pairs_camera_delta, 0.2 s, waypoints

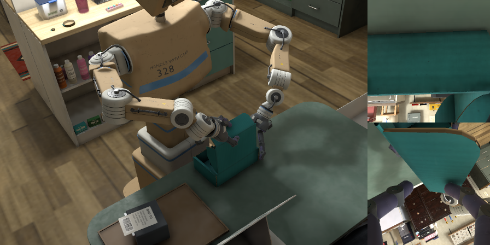R 173 32 1474, 54 8 84, -42 -84 35, 38, tips 0 -27 146, 0 27 147. L 238 99 1667, -51 85 15, 60 47 -65, 126, tips 0 95 132, 0 -94 134. Base. Camera 1196, -9 -77 -64

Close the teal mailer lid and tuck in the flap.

R: position x=+0 y=+0 z=+0 grip=+1 thumb thumb_x=+0 thumb_y=+0 thumb_z=+0 index index_x=+0 index_y=+1 index_z=+0 | L: rotation rx=-0.2 ry=+0.1 rz=+0.2 thumb thumb_x=+0 thumb_y=-2 thumb_z=+1 index index_x=+0 index_y=+2 index_z=+1 | base forward=+0 left=-1 turn_left=+0.0
